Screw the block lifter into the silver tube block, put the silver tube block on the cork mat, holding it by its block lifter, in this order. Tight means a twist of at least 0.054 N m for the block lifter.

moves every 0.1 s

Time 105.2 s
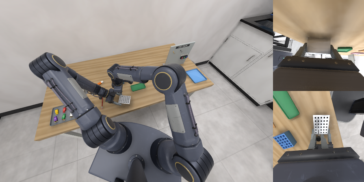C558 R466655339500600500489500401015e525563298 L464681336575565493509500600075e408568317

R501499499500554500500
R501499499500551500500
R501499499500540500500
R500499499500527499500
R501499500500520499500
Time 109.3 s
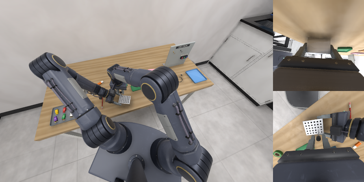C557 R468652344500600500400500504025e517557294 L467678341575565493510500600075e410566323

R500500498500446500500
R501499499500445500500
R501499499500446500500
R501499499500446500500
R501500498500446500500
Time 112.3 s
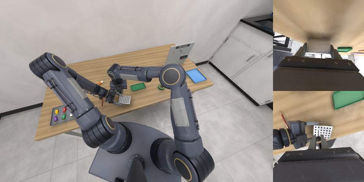C558 R466655339500600499600500499015e533571308 L465681336575565493509500600075e408568317

R501500499501554500500
R501500499500554500500
R501500499500555500500
R501500499500554500500
R501500499500554500500
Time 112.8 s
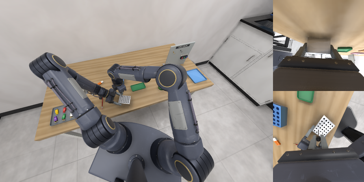C558 R466655339499600500554500416014e529566303 L465681336575565493509500600075e408568318

R500500499500553499500
R500500499500554499500
R501500499501555500500
R500500499501552500500
R500500499500539500500
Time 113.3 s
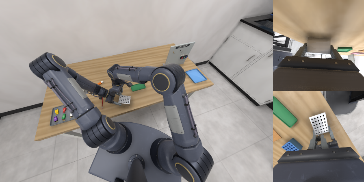C558 R466655339500600500464500407014e524562298 L464681336575565493509500600075e408568318

R501500499500527500500
R501500499500519500500
R500500499500518500500
R500500499500518500500
R501500499500520500500
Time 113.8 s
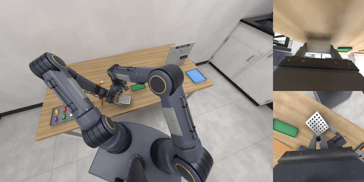C558 R466655339500600500433500426014e521561295 L464681336575565493509500600075e408568318

R501500499500532500500
R501500499500546500500
R501500499501553500500
R501500500501553500500
R501500500500554500500
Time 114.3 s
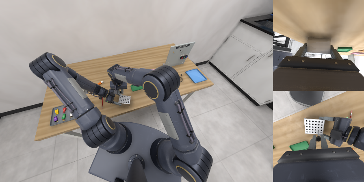C558 R466655339500600500400500501014e516559290 L465681336575565493509500600075e408568318

R501500500500554500500
R501500499500555500500
R501500499500555499500
R501500499500553499500
R501500499500554499500
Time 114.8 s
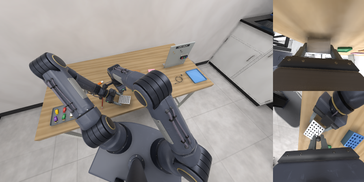C558 R466655339500600499446500584014e509559285 L465681336575565493509500600075e408568318

R501500499501555500500
R501500499501555500500
R501500499500554500500
R501500499500552500500
R501500499500546499500
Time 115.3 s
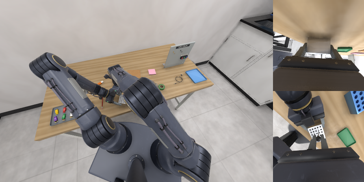C558 R466655339499600500539500592014e502561279 L465681336575565493509500600075e408568318

R501500499500535499500
R501500499500520500500
hold
hold
hold
R501500499500499500510
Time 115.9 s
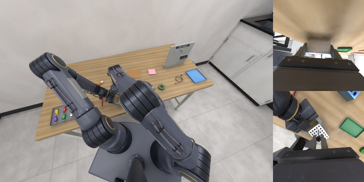C558 R466655339500600500560501580014e499562277 L465681336575565493509500600075e408568318

R501500499500496500500
R501500499501483500500
R501500499501467500500
R501500499500455500500
R500499499500448500500
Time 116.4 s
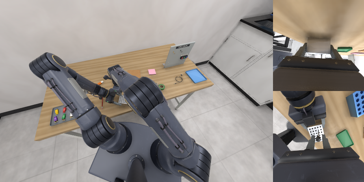C558 R466655340500600500514500599024e502561279 L465681336575565493509500600075e408568317

R501499499500445500500
R501499498500445500500
R500499499500446500500
R500499499500447500500
R501499499500445500500
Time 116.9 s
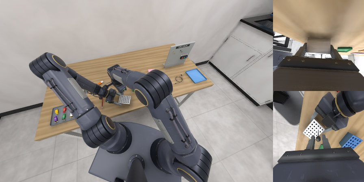C557 R468653344500600500425500566024e511557290 L467678341575565493509500600075e410566323

R501499499500446501500
R501499499500446501500
R501499499500446500500
R501499498500446500500
R500499498500445500500
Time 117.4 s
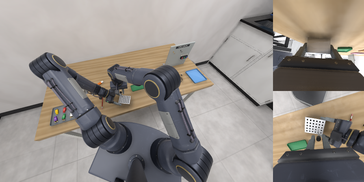C557 R468653344500600500404500473024e518557296 L467678341575565493510500600075e410566323

R501500499500445500500
R500500499500447500500
R501500499500445500500
R501499498501446500500
R501499498500445500500
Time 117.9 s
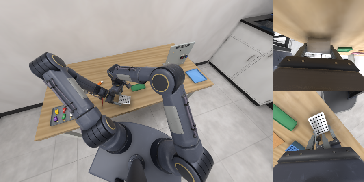C557 R468653344500600500468500405024e525560302 L467678341575565493510500600075e410566323

R500499499500445500500
R501499500500445500500
R501499499500446501500
R501500498500446500500
R501500498500446500500
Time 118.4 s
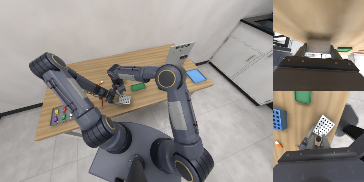C557 R468653344500600500563500422024e530563307 L467678341575565493510500600075e410566323

R500499499500446500500
R501499499500447500500
R501500499500445500500
R500500498500445501500
R500499499500446501500
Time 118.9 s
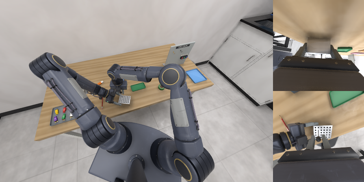C557 R468653344500600500600500508024e535568312 L467678341575565493510500600075e410566323

R501499499500446500500
R501499499500454500500
R500499498500465501500
R501499499500480501500
R501500499501492500500
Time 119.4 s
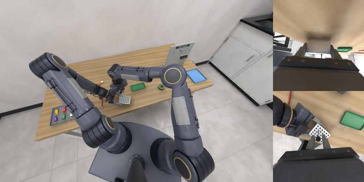C557 R468653344500600500575501566024e538572314 L467678341575565493510500600075e410566323

hold
hold
R501499499500502500485e501504502
R501499499500506500500
R501499499500519500500
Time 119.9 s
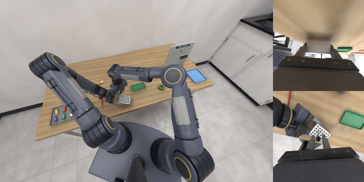C557 R468653344500600500579500561024e538572315 L467678341575565493510500600075e410566323

R500499499500534500500
R500499498500545500500
R501499499500551500500
R501499499500554500500
R501499499500554500494
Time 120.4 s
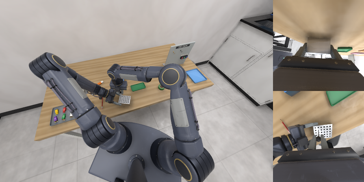C557 R468653344500600500598500479014e535568311 L467678341575565493510500600075e410566323

R501499499500554500500
R501499499500554500500
R501499499500553500500
R501499499500554499500
R500499499500554499500
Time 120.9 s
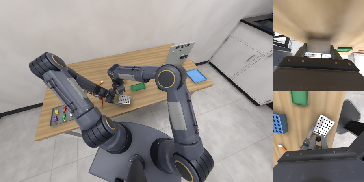C557 R468653344500600499537500407014e530563307 L467678341575565493510500600075e410566323

R500499499500554499500
R500499499501554500500
R500499499501554500500
R500499499500555500500
R501499499500555500500
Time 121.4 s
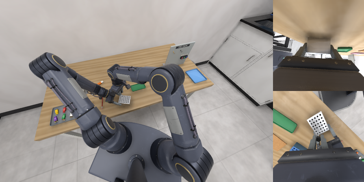C558 R466655339500600500443500418014e522562297 L464681336575565493509500600075e408568317

R501499499500554500500
R501499499500553500500
R501499500500554500500
R501499500500554500500
R501499500500555499500
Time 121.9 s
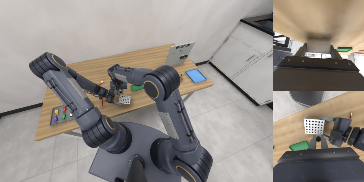C558 R466655339499600499400499502014e516560291 L465681336575565493509500600075e408568317

R501499499500555499500
R501499499501554500500
R501499499501555500500
R501499500500554500500
R501499500500555499500
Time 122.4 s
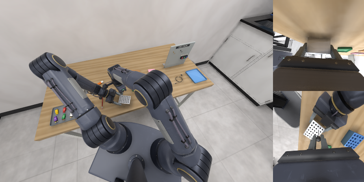C558 R466655339499600499446500584014e509559285 L465681336575565493509500600075e408568317

R501499499500554499500
R501499499501555499500
R501499499501555500500
R501499499500480500500 L501499499
hold
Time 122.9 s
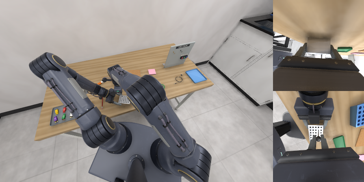C558 R466655339500600500485500599015e504560281 L465681336575565493509500600075e408568318

hold
hold
hold
R500499499500505500500
R500499499500510500500
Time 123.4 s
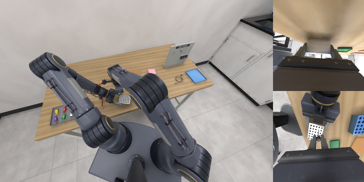C557 R468653344500600499479501598014e507557287 L467678341575565493510500600075e410566323

R500499499500515500500
R500499499500519500500
R500499499500523500500
R501499498500525500500
R501499499500524500500
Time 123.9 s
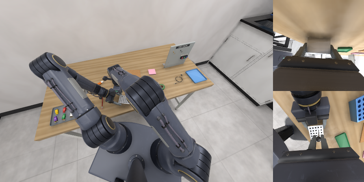C557 R468653344500600499517501599015e505558285 L467678341575566493510500600075e410566323

R501499499500519500500
R501499499500510500500
hold
hold
R501499499500500500521 L501499499500500500515
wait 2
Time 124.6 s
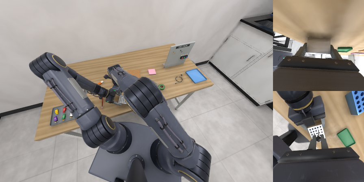C557 R468653344500600499529501596014e504558284 L467678341575565493510500600075e410566323

hold
hold
hold
R500500498
hold
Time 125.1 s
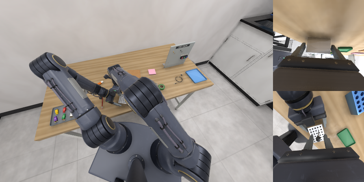C557 R468653344500600499529501596035e503558284 L467678341575565492510500600090e410566323

R501498498 L499498499
R504492498 L495492499
R508485498 L490484500500499501500
R515479496 L486474501500496503500
R523474495 L484465502500492505500
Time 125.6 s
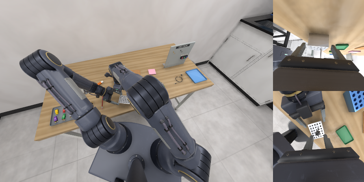C557 R473646343500600499529501596035e506555282 L462670342574568495506500600090e411559318

R532475493 L487459502500487508500
R539479493 L492458502499483512500
R544484492 L499460502498479515500
R545489491 L505466501497477515500
R542494492 L507472501496478514500
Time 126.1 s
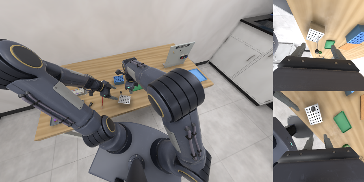C558 R491640335500600499528501596035e517546272 L458653338553583516470501595090e422540289

R539496493 L508476500495479513500
R535497493 L508481500495481512500
R535497493 L509485500494481511500
R534497493 L510488499493482510500
R537496493 L510492499492481510500
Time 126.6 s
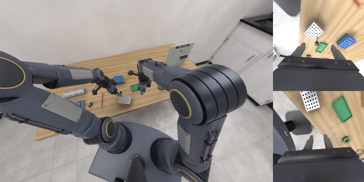C558 R509639333500600499528501596035e528540269 L462645339529594520440501580090e427535274

R542495491 L510498499491479511500
R543495491 L509505500492480510500
R540495492 L507513501494484508500
R532495494 L505518501495489505500
R521496495 L504520501
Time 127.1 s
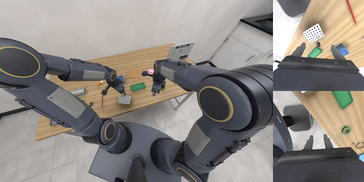C558 R528637329500600499528501596035e539535265 L465650340511598514421500561090e428536284

R512497497 L502518501499498500500
L501513500500499500500
L501508500
hold
R500499498
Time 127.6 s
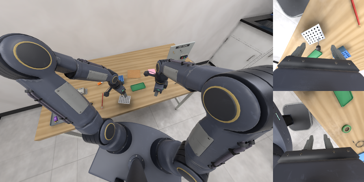C558 R530636329500600499529501596035e541535265 L466656340511599514420500560090e430538291

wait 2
L500499499500500500460
L500499499500500500460
L501499499500500500460
hold
L501500499500500500460
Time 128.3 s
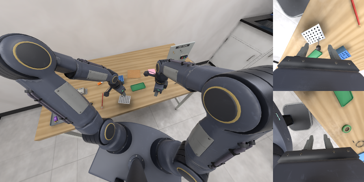C558 R530636329500600499528501596035e541535264 L466656340511599514420500560060e430538291

L500500499500500500460
L500499499500500500460
L500499499501500500460
L500499499501500500460
L500499499500500500468
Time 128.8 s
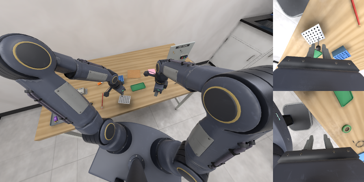C558 R530636329500600499528501596035e541535264 L466656340511598514420500560018e430538291

hold
hold
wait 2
L503495504
L507490511
L513485521500499500500
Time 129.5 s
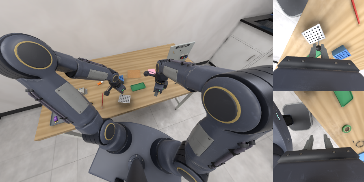C558 R530636329500600499528501596035e541535264 L467655342510599514420500560015e431538292

L518480527500498499500
L521481535
L522485539501498499500
L521489542501498500500
L520491544500498499500
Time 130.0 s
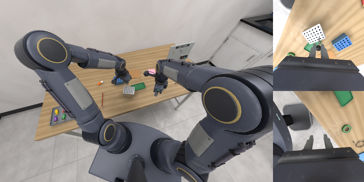C558 R530636329500600499528501596035e541535264 L477648361509599514418500558015e436541303

L518493545500498499500
L515494545501498499500
L512494546501498500500
L509495546501498499500
L506497547500498499500
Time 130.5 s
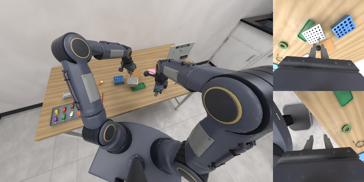C557 R532634333500600499529501596035e542532268 L486644390509599514417500555015e445548323

L504497548500498499500
L501498548501498500500
L500499548502497499500
L498502543501497499500
L497503539
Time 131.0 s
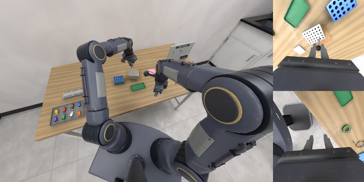C557 R532634333500600499529501596035e542532268 L487646415509599514415500552015e452563338

L497503531501498500500
L498502521
L500499509
L500497501
hold
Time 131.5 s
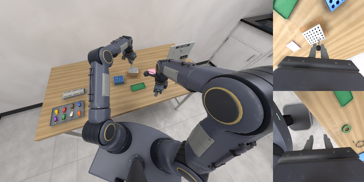C557 R532634333500600499529501596035e542532268 L486648425508598515414500550015e455572344

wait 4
L501495498
hold
hold
hold
L500498498
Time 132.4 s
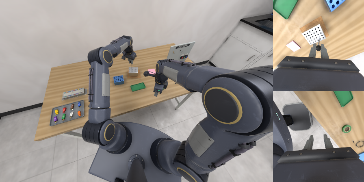C557 R532634333500600499529501596035e542532268 L486648425508598515414500550015e455572344

L500500497
L500502497
L501503497
L501503498
L501502498499500499500
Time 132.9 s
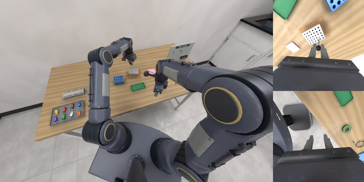C557 R532634333500600499529501596035e542532268 L486651425509598515414500550015e455572344

L500501498
L501502497
hold
L502500497500500500500
hold
hold
L500496498
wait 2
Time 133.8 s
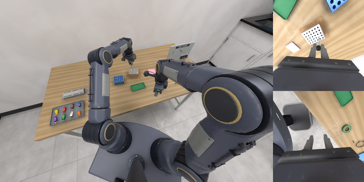C557 R532634333500600499529501596035e542532268 L486651425509598515414501550015e455573344

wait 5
L500499498500500500535
hold
hold
hold
hold
L501500499
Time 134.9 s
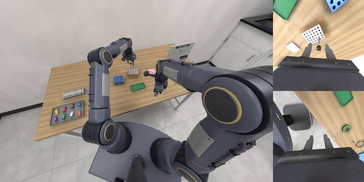C558 R530636329500600499528501596035e541535264 L483654420509598515413501549050e452575339

hold
hold
L500497498
L500492495
L499485491
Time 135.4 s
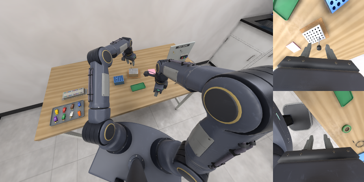C557 R532634333500600499529501596035e542532268 L486650424509598515414501550050e454572344

L497474484
L495465478
L494463472
L494467471
L495474475
